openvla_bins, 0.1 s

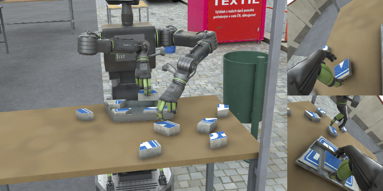R 17 -22 1738, 2 94 35, 3 35 -94, 52, tips 15 13 124, 24 80 125, 7 80 125, -10 42 56, -22 42 51. L 103 80 1498, 3 93 37, 69 -29 66, 71, tips 15 -4 125, 24 -90 125, 6 -90 125, -10 -40 66, -21 -39 60. Base. Camera 705, -3 -93 -36

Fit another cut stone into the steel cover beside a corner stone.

128 129 128 128 128 128 99 128 128 128 128 128 128 128 128 128 128 128 128 128 128 128 128 128 128 128 128 128 191 128 128 128 128 128 128 128 128 128 128 128 128 128 128 128 128 128 128
